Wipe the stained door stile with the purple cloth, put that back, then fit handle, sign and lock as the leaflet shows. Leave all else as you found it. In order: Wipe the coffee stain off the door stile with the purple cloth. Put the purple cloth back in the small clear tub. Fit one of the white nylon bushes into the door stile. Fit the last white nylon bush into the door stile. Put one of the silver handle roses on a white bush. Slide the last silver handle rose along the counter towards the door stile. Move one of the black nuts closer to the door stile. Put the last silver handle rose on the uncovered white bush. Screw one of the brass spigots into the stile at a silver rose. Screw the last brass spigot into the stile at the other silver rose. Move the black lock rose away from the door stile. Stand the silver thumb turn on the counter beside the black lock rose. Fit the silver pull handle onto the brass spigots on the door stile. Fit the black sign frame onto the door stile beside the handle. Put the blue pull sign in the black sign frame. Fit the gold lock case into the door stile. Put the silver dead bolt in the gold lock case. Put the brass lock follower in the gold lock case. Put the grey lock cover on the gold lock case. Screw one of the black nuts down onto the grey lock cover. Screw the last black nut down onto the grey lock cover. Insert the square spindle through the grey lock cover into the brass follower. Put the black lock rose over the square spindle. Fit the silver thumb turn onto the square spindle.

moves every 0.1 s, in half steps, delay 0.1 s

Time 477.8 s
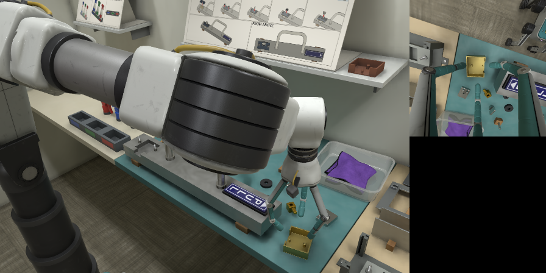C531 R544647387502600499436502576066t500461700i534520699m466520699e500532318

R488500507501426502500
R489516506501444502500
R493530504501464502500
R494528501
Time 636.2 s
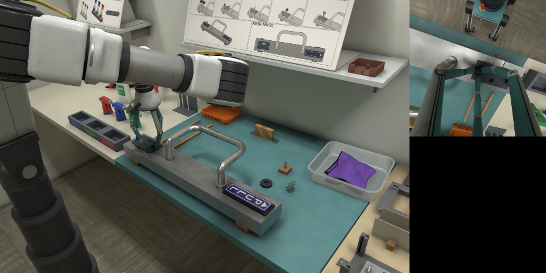C531 R447643481500600500460500592015t500486698i513507699m488507699e503564409

R496496500500640500500
R496496500500640500500
R496496500500640500500
R496496500500640500500e481544485
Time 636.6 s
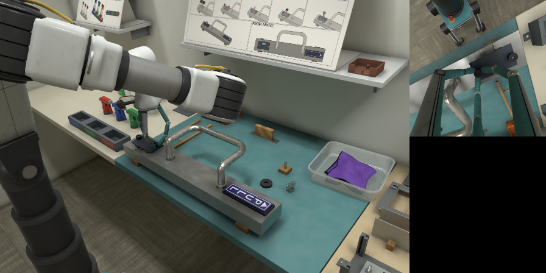C531 R447643481500600500528500596015t500486698i513507699m488507699e501569407

R496496500499640498500
R496496502499640498500
R496496502499640498500
R496496502502640499500e470548482
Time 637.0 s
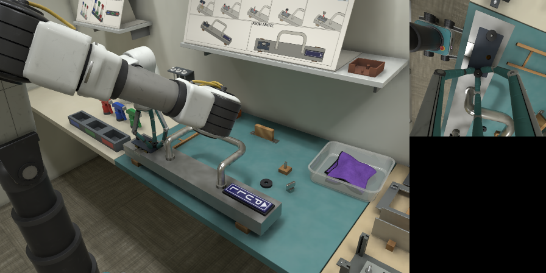C531 R447643481500600499592500539015t500486698i513507699m488507699e496579405

R496496502502632499500
R496496502502596499500
hold
hold
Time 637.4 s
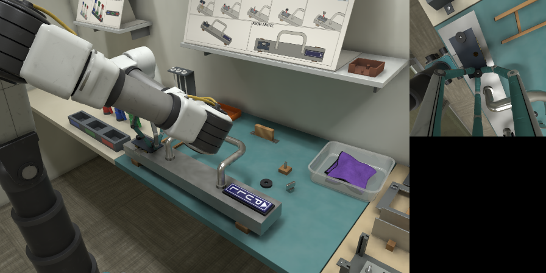C531 R447643481500600500598500483015t500486698i513507699m488507699e492585403

Rt500512496i480490491m519491492
hold
R498496501500500500500
hold
Rt500506498i490495496m510495496
Rt500501500i499500500m500500501
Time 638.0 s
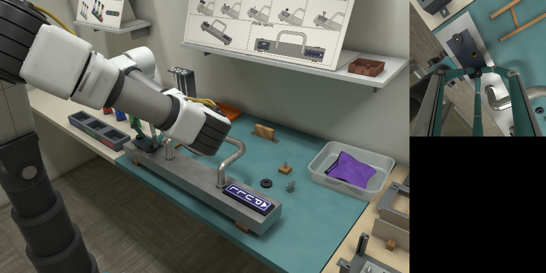C531 R447643481500600500597500478016t500486698i513507698m488507699e492586403

Rt500499500i501500500m499500500
Rt500499500i501501500m499501500
Rt500498500i502501500m499501499
Rt500498500i502501500m499501500
Rt500496500i503502500m497502500
Rt500498500m498501500
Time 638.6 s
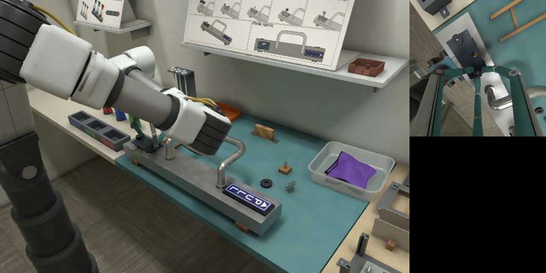C531 R447643481500600500598500478024t500482699i516509699m484509699e492586403

Rt500498500i502501500m497502500
Rt500498500i502501500m498501500
R497500499500476500500t500497501
R497500499500434500500m499501501
R497498499500394500500m499501500e533456510
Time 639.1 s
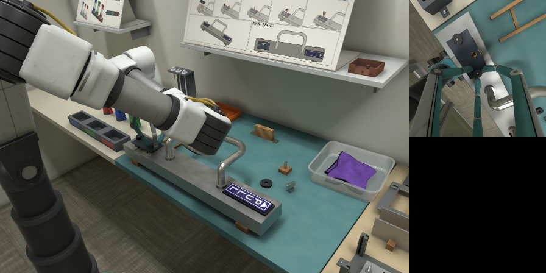C531 R447643481500600500598500480030t500478699i519511699m481511699e492586403

R498498501500372500500i501500501
R497498499500364500500
R497498499500362500500
R497498499500360500500e529446512
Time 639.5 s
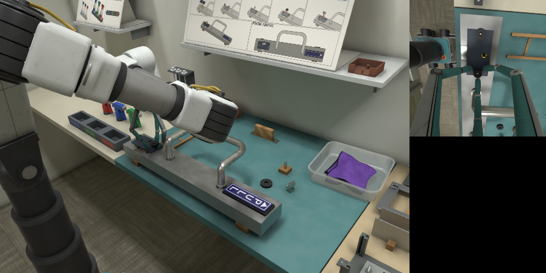C531 R447643481500600500586500552033t500477700i520511700m480512699e498577405

R497498499500360500500
R498498501500360500500
R497498499500360500500
R497498499500360500500
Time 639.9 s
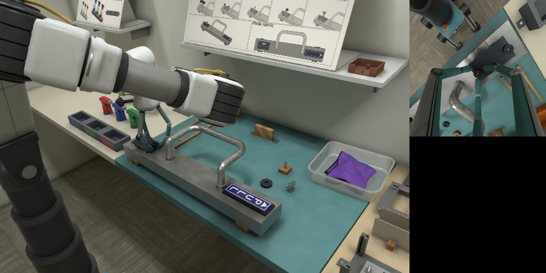C531 R447643481500600500533500595033t500477700i520511700m480512699e501570407

R497498499500360500500e521450514
R498498501500362500500
R497498499500362500500
R497498499500360500500
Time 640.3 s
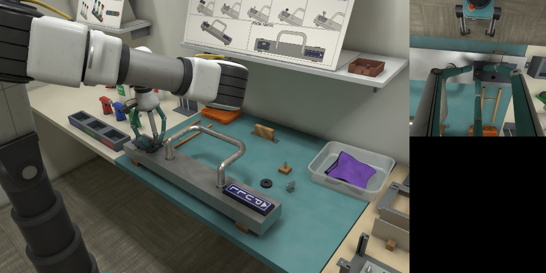C531 R447643481500600500447500585033t500477700i520511700m480512699e504561410

R497498499500360500500
R498496501500360500500
R498496501499360498500e509452516
R497498499500360500500
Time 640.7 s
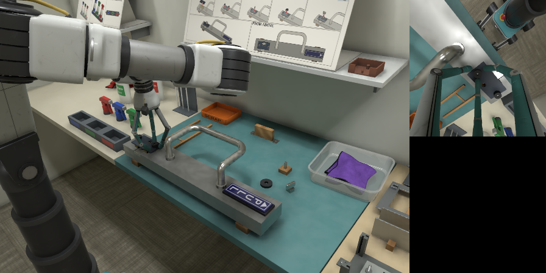C531 R447643481500600500402500522033t500477700i520511700m480512699e506554413

R497498499500360500500
R497498499500360500500
R497498499500360500500
R497498499500360500500e504454516
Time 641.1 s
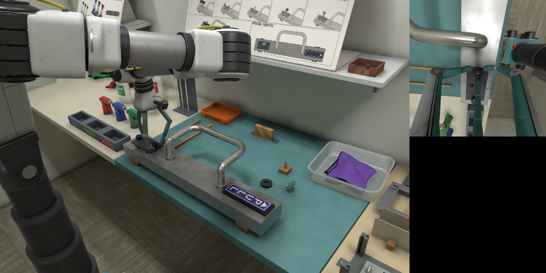C531 R447643481500600500416500446033t500477700i520511700m480512699e507547416

R498498501500360500500
R498498501500360500500
R497498499500360500500
R497498499500360500500
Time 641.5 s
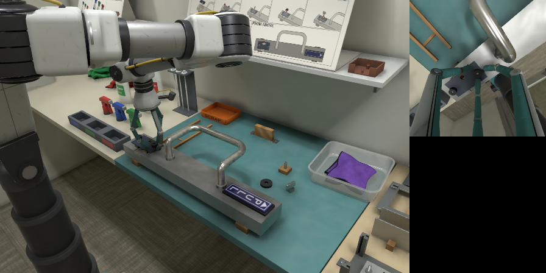C531 R447643481500600500470500405033t500477700i520511700m480512699e507542418

R497498499500360500500
R497498499500384500500
R497498499500426500500
hold
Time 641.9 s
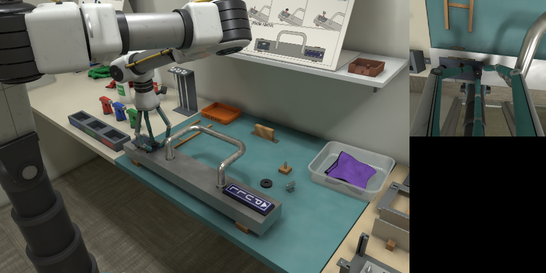C531 R447643481500600500551500414033t500477700i520511700m480512699e506535421

hold
hold
hold
Rt500503500i497499500m502499500
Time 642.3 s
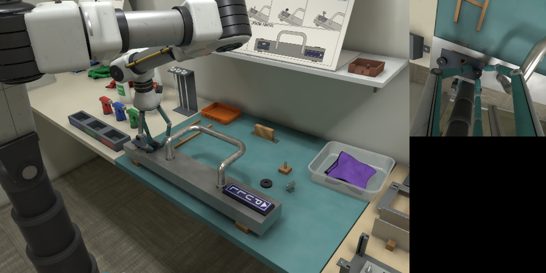C531 R447643481500600500558500419032t500477700i520511700m480512699e506535421

Rt500505500i495498500m504497500
Rt500505500i495497500
Rt500505500i495497500m504498500
Rt500505500i496498500m504498500
Rt500501500i499499500m500500501
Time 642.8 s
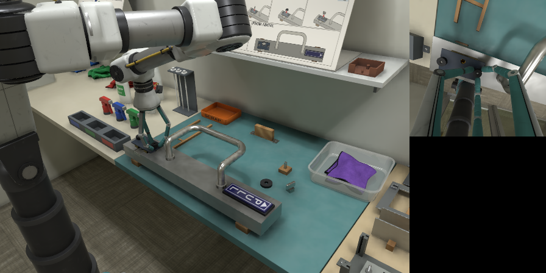C531 R447643481500600500558500418021t500483700i514508700m485509699e506535421

Rt500506498i492495497m507496498
Rt500512495i484491493m514492494
R497500499500508500500i484491493m514492494
R497498499500544500500t500512496
R497498499500586500500t500513496i483490493m514491494e503518489
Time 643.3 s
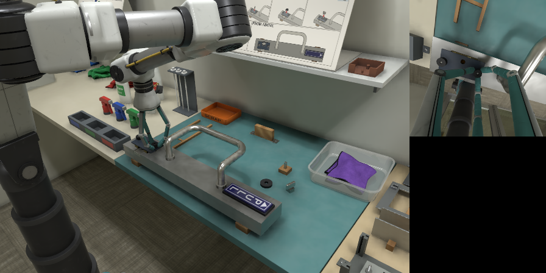C531 R447643481500600500553500415016t500485699i512507699m488508699e506536421

R497498499500620500500t500514495i482489492m515490493
R497498499500634500500
R497498499500638500500i481489492m516490493
R498496501499640498500t500515495i480489491m517490493
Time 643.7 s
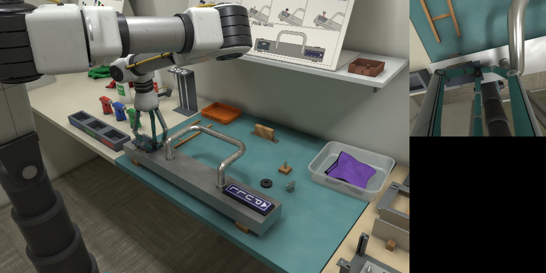C531 R447643481499600500495500400015t500486699i512507699m488507698e507539419

R497496499499640498500
R497498499499640498500
R497498499500640500500
R497496499500640500500e500536479
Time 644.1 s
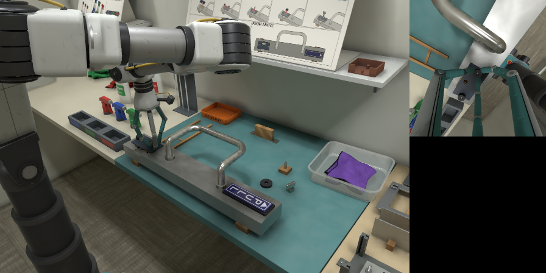C531 R447643481500600500425500433015t500486699i512507699m488507699e507546416

R497496499500640500500
R497496499499640498500
R497496499499640498500i481487492
R497496499500640500500
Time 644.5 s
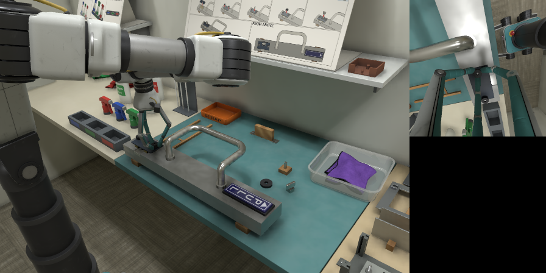C531 R447643481500600500401500516015t500486699i512507699m488507699e506554413

R497498499500640500500
R497498499500640500500e492538481
R497496499499640498500
R497496499499640498500
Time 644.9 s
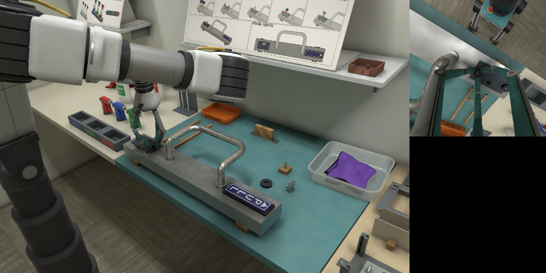C531 R447643481500600500442500582015t500486699i512507699m488507699e504561410

R497496499500640500500
R497496499500640500500
R497496499500640500500e485544481
R496496500500640500500
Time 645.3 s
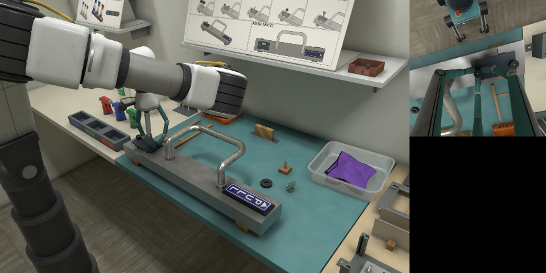C531 R447643481500600500508500600015t500486699i513507699m488507699e502567408

R496496500499640498500
R496496500499640498500
R496496500499640498500i479488491e475546484
R496496500502640499500
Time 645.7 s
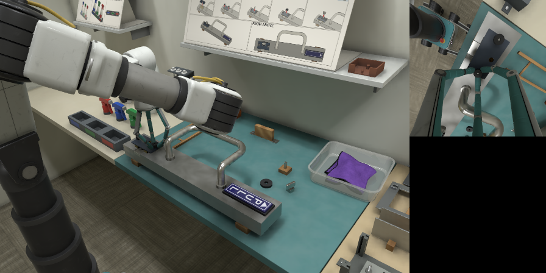C531 R447644481500600500577501564015t500486699i513506699m488507699e499575406

R497496499502640499500
R497496499502632499500e471546484
R498496501500596500500
hold
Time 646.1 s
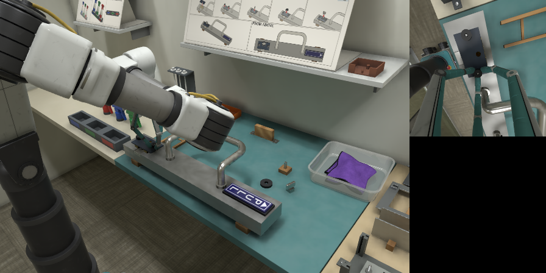C531 R447644481500600500599500487015t500486699i513507699m488507699e493585403

R498496501499520498500
hold
hold
hold
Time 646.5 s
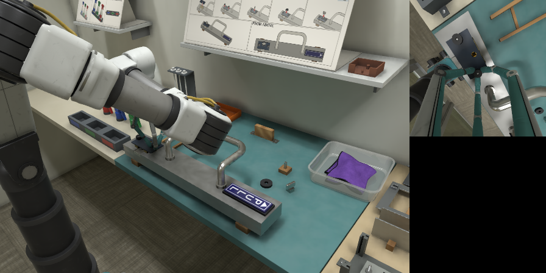C531 R447644481500600500598500478015t500486699i512507699m488507699e492586403

Rt500507498i489494496m509495497
Rt500501500i500500501m500500501
R497498499t500499500i501500500m499500500
Rt500499500i501501500m499500500
Rt500498499i502501499m499501499
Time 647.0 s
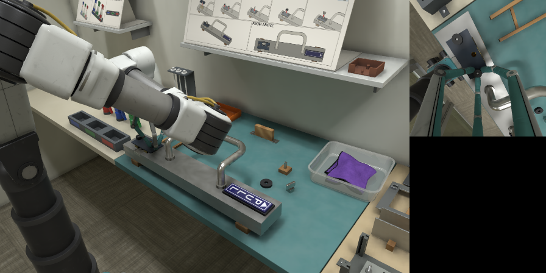C531 R447643481500600500598500478019t500484699i514507700m486508700e492585403

Rt500498499i502501499m498501499
Rt500494500i506503500m495503500
Rt500495501
hold
Ri501501500
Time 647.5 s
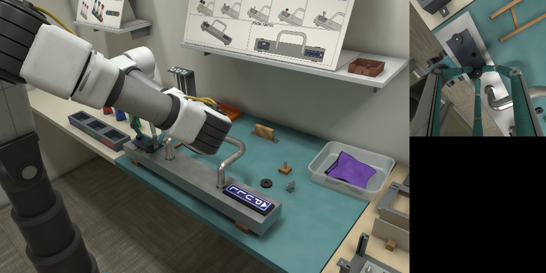C531 R447643481500600500598500478030t500478699i519510699m482511699e492586403

R497498499500476500500
R497498499500434500500
R498498501500396500500
R498498501500372500500e535448510
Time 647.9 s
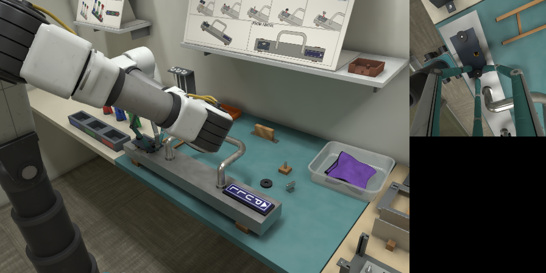C531 R447643481500600500600500506032t500477699i520511699m481511699e494583403

R496498500500364500500
R497498499500362500500
R497498499500360500500
R497498499500360500500e527448512
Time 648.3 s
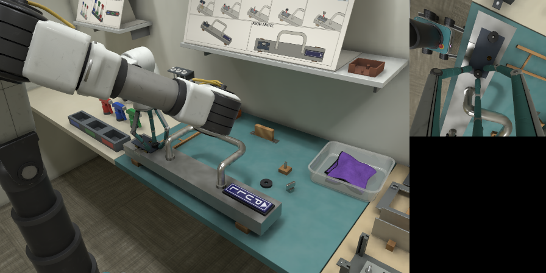C531 R447643481501600500567499574032t500477699i520511699m481511699e499574406

R497498499498360501500
R498498501500360500500
R498498501500360500500
R497498499500360500500
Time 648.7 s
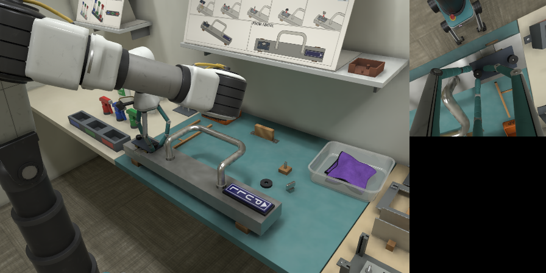C531 R447643481500600500503500600032t500477699i520511699m481511699e502568408

R497498499500362500500e517450514
R497498499500362500500
R500498500500360500500
R497498499499360498500
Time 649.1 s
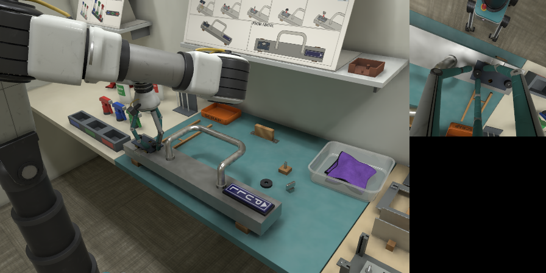C531 R447643481500600501432500573032t500477699i520511699m481511699e504561410

R497498499499360498500
R497498499500360500500
R497498499500360500500
R497498499500360500500e508456514
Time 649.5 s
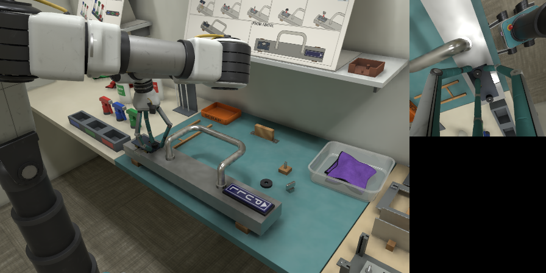C531 R447643481500600500400500502032t500477699i520511699m481511699e506554413

R498498501500360500500
R496498502500360500500
R497498499500360500500
R497498499500360500500e501458515
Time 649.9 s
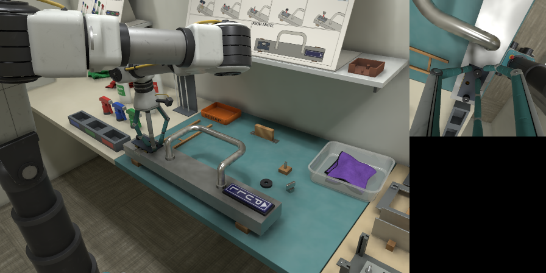C531 R447643481500600500428500430032t500477699i520511699m481511699e507547416

R497498499500360500500
R497498499500360500500
R497498499500360500500
R497498499500360500500e499458514
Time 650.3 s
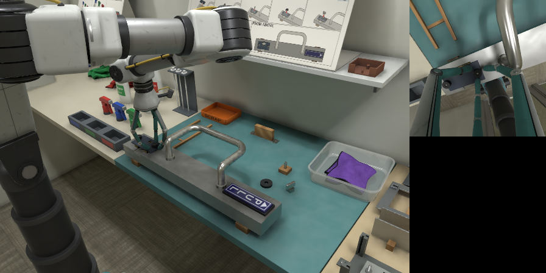C531 R447643481500600500499500400032t500477699i520511699m481511699e507540419

R497498499500384500500
R497498499500426500500
hold
hold
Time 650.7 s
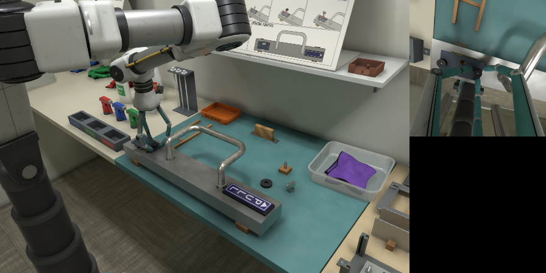C531 R447643481500600500557500418032t500477699i520511699m481511699e506534421

hold
hold
Rt500502500i498499500m502499500
Rt500508500i493496500m507496500
Rt500501500i499499500m501499500
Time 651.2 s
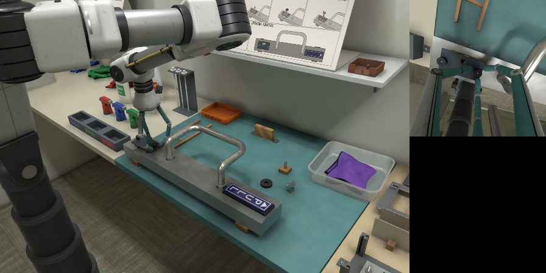C531 R447643481500600500558500418029t500479699i519511699m482511699e506534421

Rt500508498i490494497m510494497
Rt500502500i498499500m501499500
Rt500503501i497499501m502499501
Rt500505498i492496497m508496497
Rt500516493i479488490m521488490
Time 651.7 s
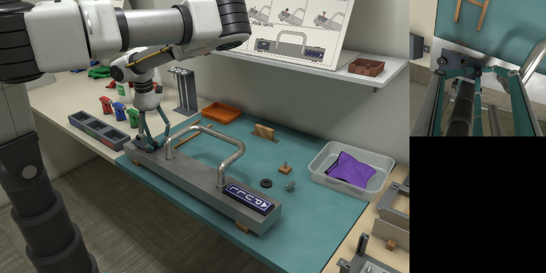C531 R447643481500600500558500418018t500485699i513508699m487507699e506534421

Rt500525489i468481483m532482483
hold
R498498501502508499500m531485485
R498498501500544500500t500523491
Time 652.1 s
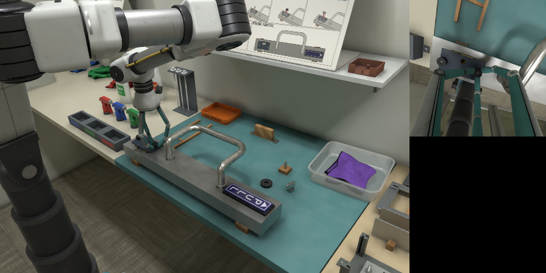C531 R447644481500600500558500418014t500486698i512507698m488505698e506534421

R498498501500584500500
R500498500500616500500
R500496500500630500500
R499498498499636498500e504534482
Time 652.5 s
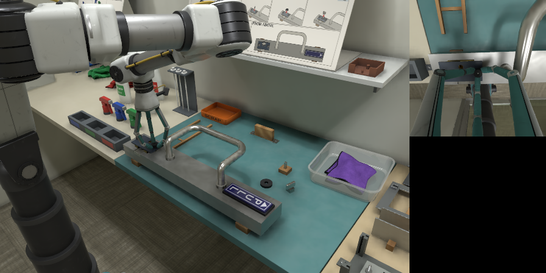C531 R447644481500600500516500401014t500486698i512507698m489506698e506538420

R499498498499636498500
R499498498499636498500
R499498498500636500500
R499496498500638500500
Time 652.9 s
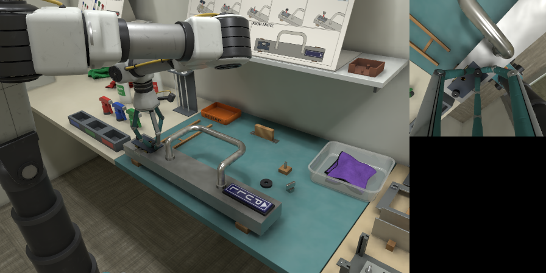C531 R447644481500600500443500418014t500486698i512507698m489506698e507544417

R499496498500638500500
R498498496500638500500t500522491m531486485e498536483
R498498496500636500500
R496496497499636498500
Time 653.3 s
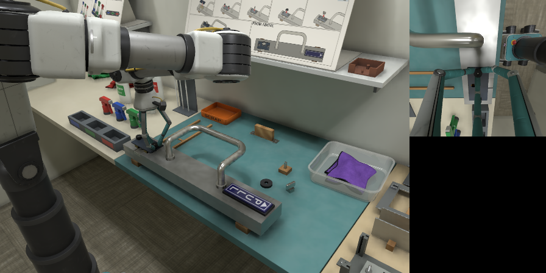C531 R447644481500600500400500492014t500487697i512507698m489506698e506552414

R496496497499636498500i469480484m532486485
R496496497500636500500
R496496497500636500500
R495496496500636500500i467482483m530485485e490540482
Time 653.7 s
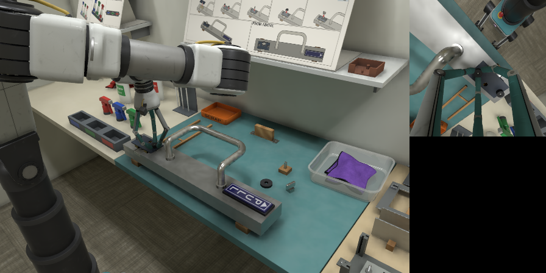C531 R447644481500600500423500564014t500487697i514506699m490508698e505559411

R494496497500636500500
R494496497500638500500
R495496498500638500500
R495496498500636500500e484542484
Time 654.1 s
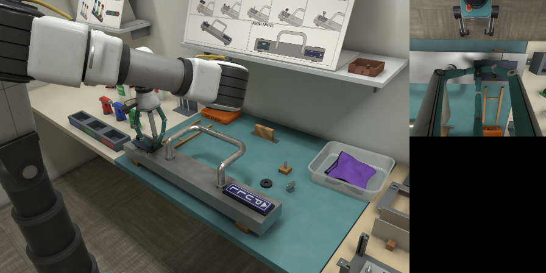C531 R448644481500600500480500598014t500487697i513506699m490508698e503564409

R493496499500636500500
R494496501500636500500t500521492i466483483m529483485
R494496501500630500500
R494496501500594500500
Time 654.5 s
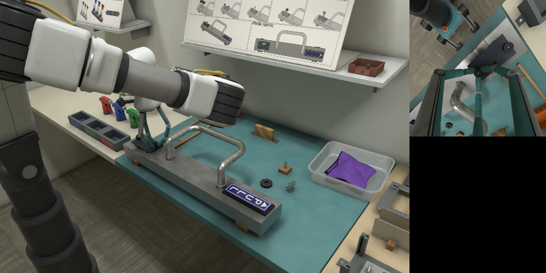C531 R447644480500600500554500584014t500487697i514506699m490508698e500572406

Ri465485483
R495496503500520500500i464486483m527482486
Ri463488483m525480486
hold
